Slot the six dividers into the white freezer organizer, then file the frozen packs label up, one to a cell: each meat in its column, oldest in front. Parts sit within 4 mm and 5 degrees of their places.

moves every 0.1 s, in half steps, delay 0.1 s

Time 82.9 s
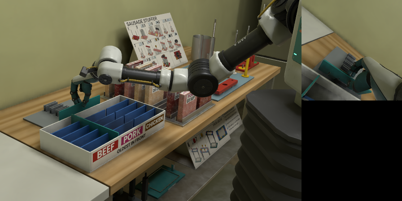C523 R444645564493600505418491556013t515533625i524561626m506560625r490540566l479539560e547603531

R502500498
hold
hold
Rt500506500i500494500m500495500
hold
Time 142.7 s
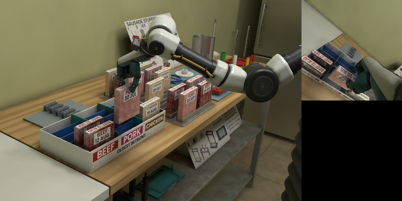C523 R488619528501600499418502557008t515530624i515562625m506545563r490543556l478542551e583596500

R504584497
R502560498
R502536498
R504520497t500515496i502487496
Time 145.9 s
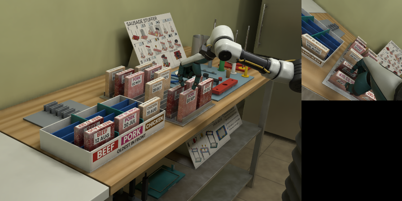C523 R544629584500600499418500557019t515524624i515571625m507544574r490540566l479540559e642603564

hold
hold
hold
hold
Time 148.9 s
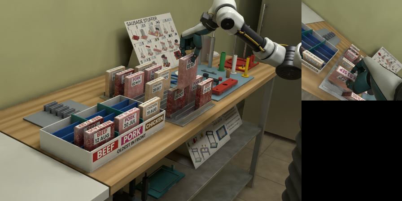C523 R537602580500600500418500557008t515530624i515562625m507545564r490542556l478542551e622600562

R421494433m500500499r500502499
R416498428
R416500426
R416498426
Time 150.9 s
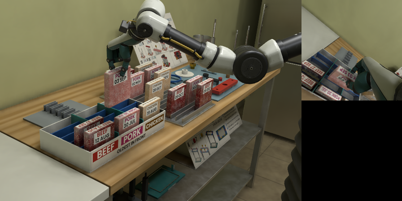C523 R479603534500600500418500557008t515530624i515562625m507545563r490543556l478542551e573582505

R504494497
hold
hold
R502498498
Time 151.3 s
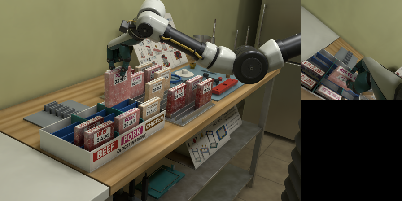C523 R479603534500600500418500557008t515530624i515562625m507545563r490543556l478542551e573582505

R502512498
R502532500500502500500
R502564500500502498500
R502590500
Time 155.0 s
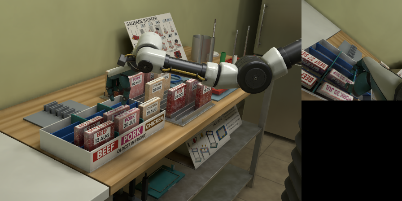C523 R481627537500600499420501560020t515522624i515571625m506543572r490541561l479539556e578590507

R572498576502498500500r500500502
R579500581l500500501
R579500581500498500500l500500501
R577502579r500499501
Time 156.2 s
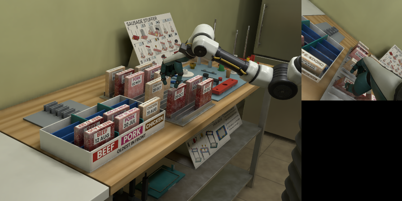C523 R529629588500600500418500557019t516523624i515571625m506543574r490540566l478539559e624607555

R526498524
R512498510
hold
hold
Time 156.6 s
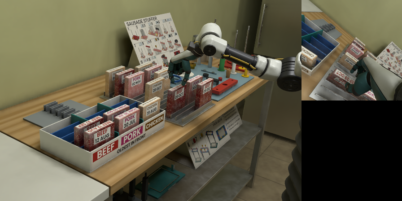C523 R533629593500600499418500557019t516523624i515571625m506543574r490540566l478539559e628605560

hold
R502524498t500504500i500495500
R502546498
R502542498502500498500t500504500i500495500
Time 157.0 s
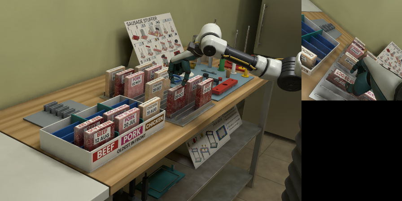C523 R533633593500600499418500557016t516525624i515569625m506543574r490540566l478539559e629606558

R500516498t500504500i500495500
R499502496500500500500t499504500i500495500
R502498498t499504500i500495500
R502498498t499500500i500498500
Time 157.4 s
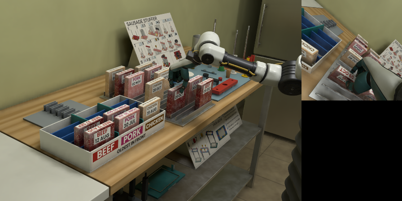C523 R533637593501600500418501557010t515529624i515564626m506543574r490540566l478539559e629607556

Rt501505499i501493498m500500499r500500499
Rt501511497i502488496m500500497r500500497l501501498
Rt502514496i502486495
R502494498m500500497r500500497l501501497
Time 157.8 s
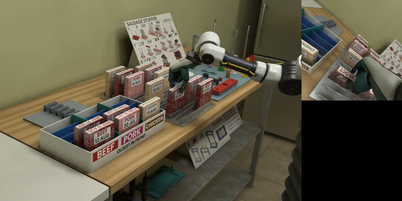C523 R533637593500600500418501557008t515530624i516562625m506543572r490540564l479539558e629607557

R502480498t501515496i502486496m500500497r500500497
R502460498m500500497l500500498
R500424498m500500497r500500497l500500498
R500396498
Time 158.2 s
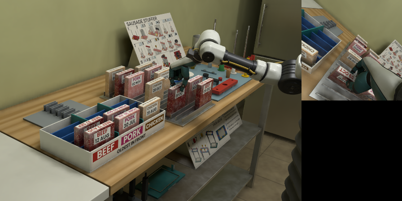C523 R534634593501600500418501557007t515530624i516562626m506544569r490540561l479540556e629606558

R500380498i502486495m500500497r500501497l500501498
R499384494
R491400483m500500497l500501498
R481420468500502500500t502515495m500501498r499501498l500501498
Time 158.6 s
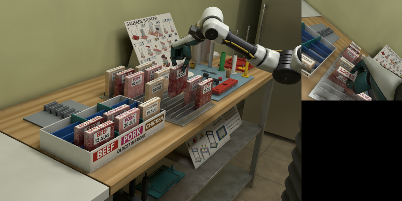C523 R533612593500600500418500557007t515530624i515562626m507544566r491541558l479541553e624599564

R465452443500506500500
R450476421500510500500
R439492404500512498500t502514496m500501499r500502499
R434496399500512498500
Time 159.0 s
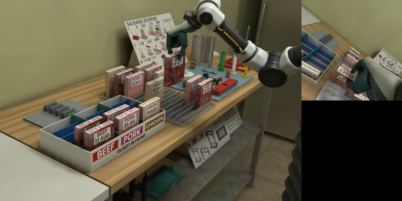C523 R524601580500600499421500562008t515530624i515562625m507545564r490542556l478542551e602602545

R436498398500512498500
R438498400500510500500
R438498400500510500500
R438498400500512500500
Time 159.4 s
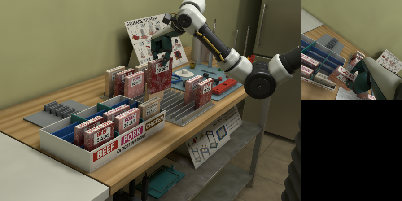C523 R510602559501600499427502568008t516530624i515562625m507545563r490543556l478542551e587600520

R436498400500512500500
R438498400500512500500
R444498409500510500500
R452498422500508500500
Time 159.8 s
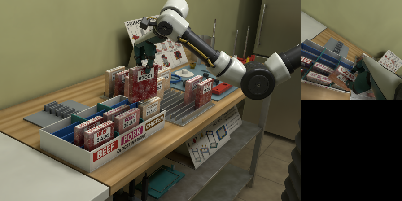C523 R496602539502600498433502574008t516530624i515562625m507545563r490543556l478542551e579592503

R468496446500506500500
R483496468500504502500
R494496485
R499494494
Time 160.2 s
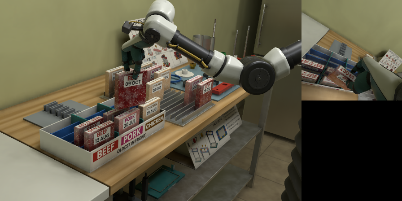C523 R490603529502600499436502577008t516530624i515562625m507545563r490543556l478542551e577587498

hold
hold
B501499501
B506494508
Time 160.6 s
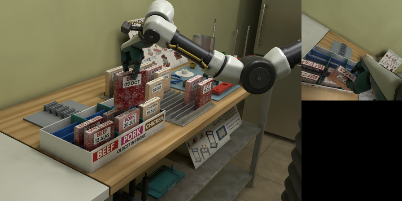C523 R490603529501600498436502577008t516530624i515562625m507545563r490543556l478542551e577587498

R502496498 B515485520
B525474534
B533466544
B538462550
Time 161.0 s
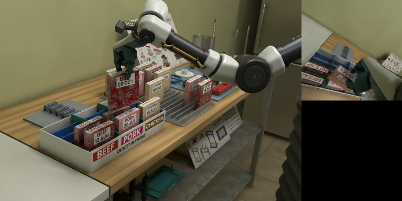C523 R482602525501600499432501573008t516530624i515562625m507545563r490543556l478542551e569587501

Rt500514496 B538462550
B535466546
B528472537
B519481525
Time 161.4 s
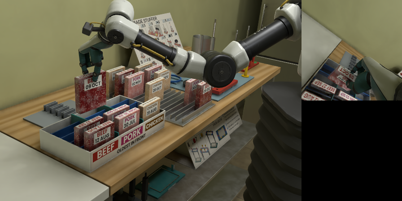C523 R455604519502600498421503561008t515530624i515562625m507545563r490543556l478542551e546587507

B508493511
hold
hold
hold
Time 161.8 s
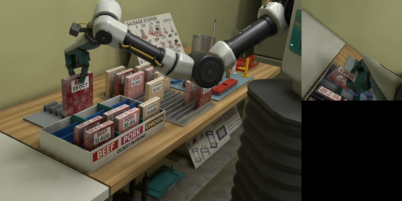C523 R451603515502600499419502559008t515530624i515562625m507545563r490543556l478542551e544588506

hold
hold
hold
hold
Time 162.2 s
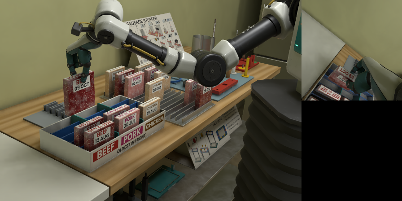C523 R451603515502600499419502559008t515530624i515562625m507545563r490543556l478542551e543587507

hold
hold
hold
R503512493500498500500
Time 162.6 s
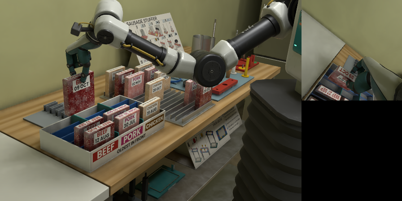C523 R452603515502600499419502559008t515530624i515562625m507545563r490543556l478542551e544587507

R502532490500498498500
R504564489
R503588493
R505606495
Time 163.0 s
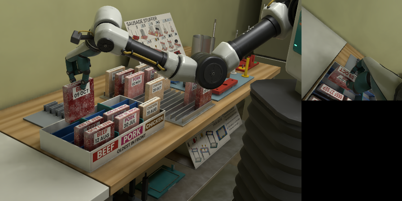C523 R452610514503600499418503558008t515530624i515562625m507545563r490543556l478542551e545590507

R504600499
R504584499
R502560500
R502538498
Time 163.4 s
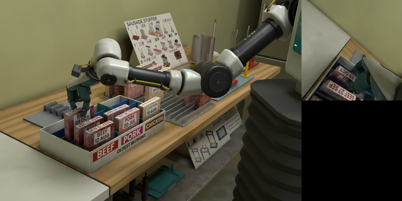C523 R452634514503600499418503558008t515530624i515562625m507545563r490543556l478542551e550597509

R502520498
hold
hold
Rt503514496
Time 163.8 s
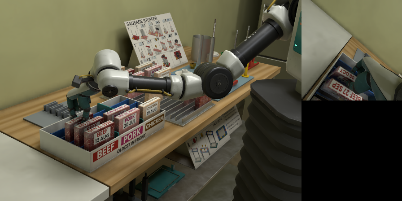C523 R452638514502600499419503558008t514530624i515562625m507545563r490543556l478542551e550597509

R502502498
Rt503511497i502490497
R504504497t501504499i501497499
Rt500499500i500501500
Rt500497500i500503500
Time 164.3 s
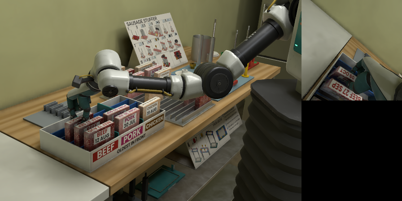C523 R452638514502600499419503558009t514530624i516563625m507545563r490543556l478542551e550597509

R502500498t500495500i499505500
R502480500t501493500i500508500m500498503r500498504l501498502
R502460502t501493500i499505500m500499504l501497503
R503442506t501497500m500499508r500498507l501498506
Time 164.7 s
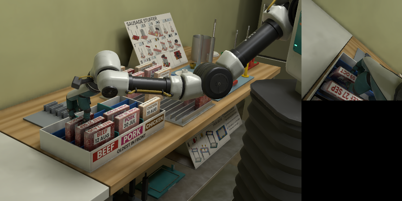C523 R452636514503600499418503558018t514524624i515569625m507544564r490542558l479540552e550597509

R504438514t501500500m500499507r500500504
R510452539m500500503r500500504
R516476566m500500502l500500502
R524492591500498500500t500501500m500500502r500500502l500500502
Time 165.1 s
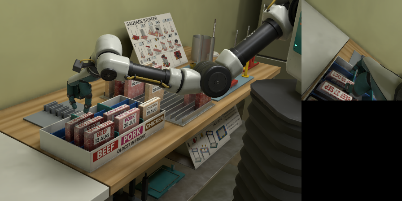C523 R453627520502600499419503558019t515522624i515570625m507543571r490541563l479539557e550598513

R528498603
R529500609m499500502r500499501
R529498609r500499501
R529498609502500502500
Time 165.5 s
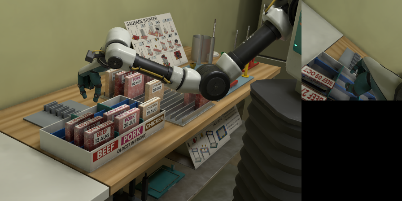C523 R458627542502600498418503557018t515523624i515571625m506543573r490541565l479539559e554605529

R529498609
R531500611
R529498611
R529500611
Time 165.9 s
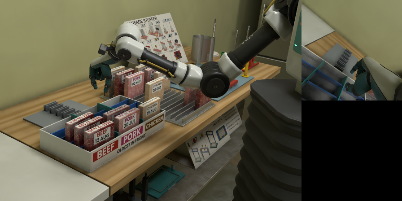C523 R464627565502600499418502557018t515523624i515571625m506543573r490540566l479539559e559608548

R529498609500500502500
R529498609
R529498609
R531498611
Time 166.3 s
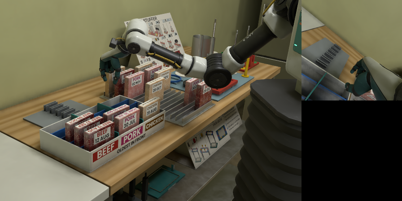C523 R470628589501600499418501557018t515523624i515571625m506543573r490540566l479539559e567604570

R531498609502500502500
R529498609
R528498607
R527498599
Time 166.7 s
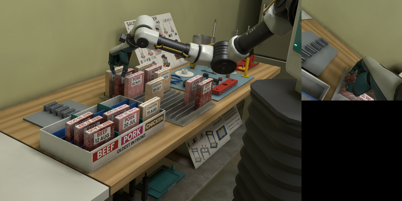C523 R475629610500600500418500557018t515523624i515571625m506543573r490540566l479539559e573598583

R523498582
R517496558
R511496535
R506496513
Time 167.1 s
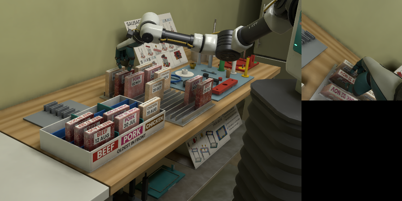C523 R480629628500600500418500557018t515523624i515571625m506543573r490540566l479539559e578591593

R502496502
hold
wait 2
R502498498
R499498496
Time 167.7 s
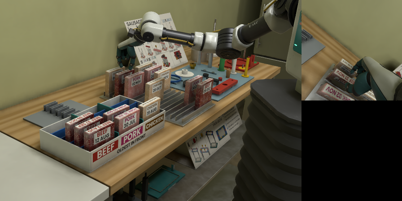C523 R480629630500600500418500557018t515523624i515571625m506543573r490540566l479539559e578590594

hold
hold
hold
R501524496t500504500i500494500
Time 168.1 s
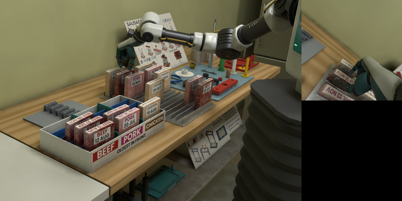C523 R480629630500600500418500557018t515523624i515571625m506543573r490540566l479539559e578590594

R499548496
R501542496t500504500i501494500
R502516498t500504500i501494500
R502502498i501494500
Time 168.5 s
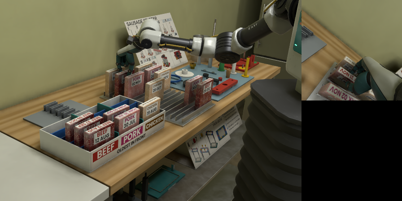C523 R480637629500600500418500557011t515527624i515565626m506543574r490540566l479539559e577593591

R502498498t500504500i500494500
Rt500502500i500496499
Rt501508498i501491497m500500499r500500499l500500499
Rt501513496i502486495m501500497r500500497l501500497
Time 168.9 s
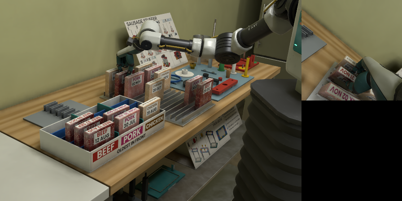C523 R480637629500600500418500557009t515528625i515562626m506543574r490540566l479539559e577593591

Rt501515496i502486495
R502494498t501516495i502485495m500500497r500500497
R502482498m500500497r500500497l501500498
R502462498m500500497l500500498
